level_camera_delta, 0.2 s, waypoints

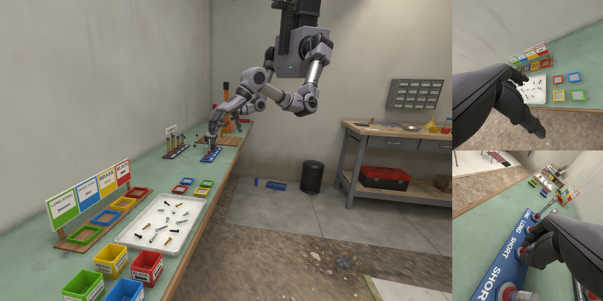R -81 433 1396, -1 100 -2, -21 -2 -98, 12, tips 15 33 124, 22 60 125, 5 60 125, -12 42 57, -28 40 51. L 4 181 816, 0 100 0, 95 0 32, 96, tips 15 12 123, 26 -105 124, 5 -106 125, -16 -106 122, -40 -102 103. Base. Camera 464, 1 31 95, 100 -2 0

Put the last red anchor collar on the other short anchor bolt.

R501501500500500500488t501505499i500497499m500498499r500500500l500500499 L500500500 B500500500
